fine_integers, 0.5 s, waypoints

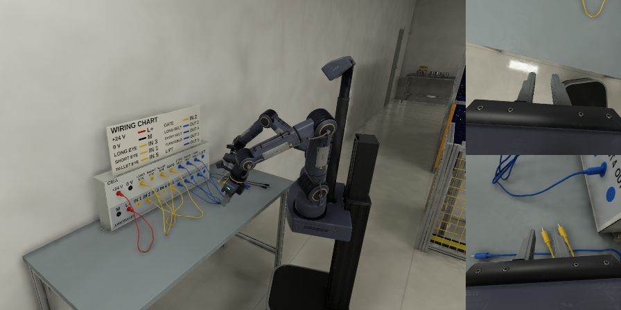R 596 -234 81, 23 67 -71, 94 -34 -1, 26. L 408 409 254, 36 -7 -93, -20 -98 0, 26. Base. Camera 105 1451 890, 24 -90 -37, -96 -27 2
59638,-23420,8132,-20879,-14664,-8560,2617,40755,40871,25384,30324,-3127,5859,2559,0,0,0

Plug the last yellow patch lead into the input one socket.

60240,-22460,1649,-21136,-14481,-8734,2617,40744,40866,25384,30326,-3127,5853,2559,1,-24,7
